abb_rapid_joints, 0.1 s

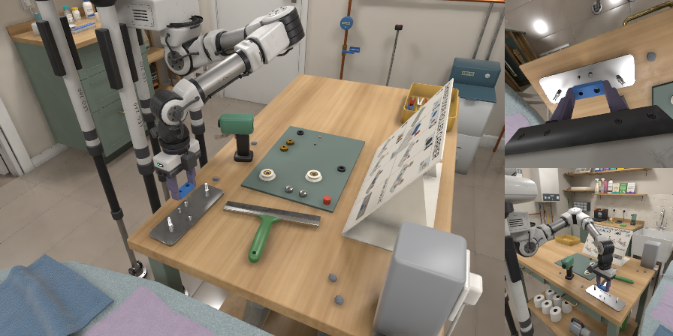R joints -3 110 99 122 77 73 -112, 463 -346 75, 0 0 -100, 6 100 0, 51. Torso joints 662. Base. Camera 964 -861 628, -41 70 -58, 88 48 -3
MoveAbsJ [-2.7,109.6,98.7,121.9,77.4,72.7,-112.3], vmax, fine, tool0;
g_MoveTo 50.8;
Set_torso [662.0];
Set_base [0.0,0.0,0.0];

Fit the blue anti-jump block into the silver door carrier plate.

MoveAbsJ [0.0,108.5,101.0,121.2,79.3,71.3,-116.6], vmax, fine, tool0;
g_MoveTo 40.8;
Set_base [-0.2,0.1,0.0];
